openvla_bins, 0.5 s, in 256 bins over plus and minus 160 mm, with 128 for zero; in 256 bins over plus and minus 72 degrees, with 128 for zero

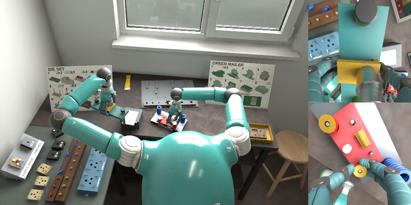R 122 122 1559, -2 72 70, 82 -39 42, 13, tips 0 -17 145, 12 7 145, -12 18 147. L -245 33 1389, 0 72 70, 44 -62 65, 65, tips 0 41 145, 12 -41 146, -12 -41 146. Base. Camera 1979, 1 -72 -69

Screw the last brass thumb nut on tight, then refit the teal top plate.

128 126 126 128 128 128 36 128 115 133 128 134 129 128 142 133 128 128 128 128 128 128 101 128 128 128 128 128 128 128 128 128 128 128 128
